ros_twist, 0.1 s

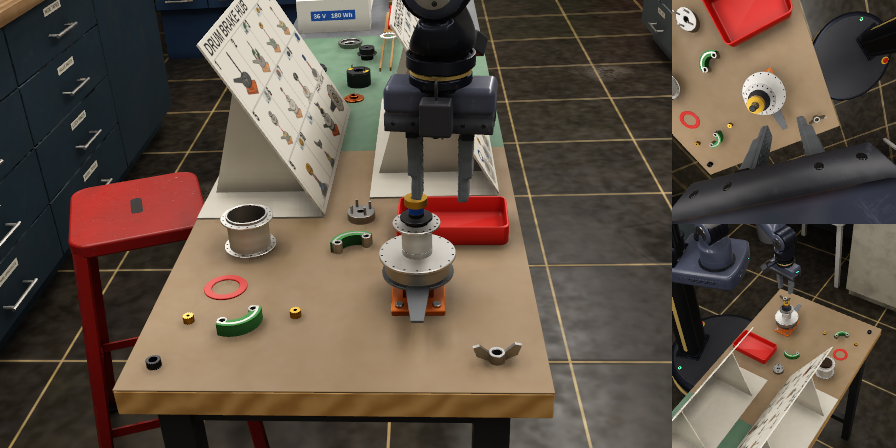R 422 -221 167, 1 -1 -100, -90 44 -1, 39. Camera 682 545 573, -16 -86 -48, -97 22 -7

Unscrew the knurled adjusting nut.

twist: {linear: {x: 0.022, y: -0.083, z: 0.070}, angular: {x: 0.00, y: 0.00, z: -1.89}}
gripper: {position: 0.039}
